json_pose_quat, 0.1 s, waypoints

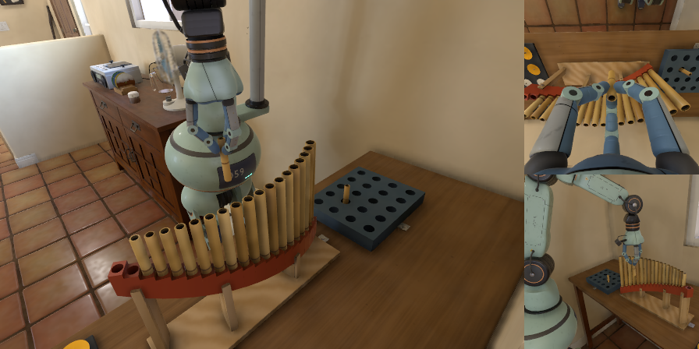R 350 -194 292, -1 1 -100, 47 88 0, 7, tips 0 -12 146, 10 6 146, -10 6 146. Base. Camera 780 -421 520, -69 50 -52, 62 79 -7
{"arm": {"position": [0.350, -0.194, 0.292], "rotation": [0.005, -0.241, -0.971, -0.003], "gripper": 0.007, "thumb": [0.000, -0.012, 0.146], "index": [0.010, 0.006, 0.146], "middle": [-0.010, 0.006, 0.146]}, "base": [0.000, 0.000, 0.000]}

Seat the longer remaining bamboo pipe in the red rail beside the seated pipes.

{"arm": {"position": [0.361, -0.247, 0.298], "rotation": [-0.001, -0.241, -0.971, 0.000], "gripper": 0.000, "thumb": [0.000, 0.005, 0.137], "index": [-0.011, -0.006, 0.132], "middle": [0.009, -0.005, 0.133]}}
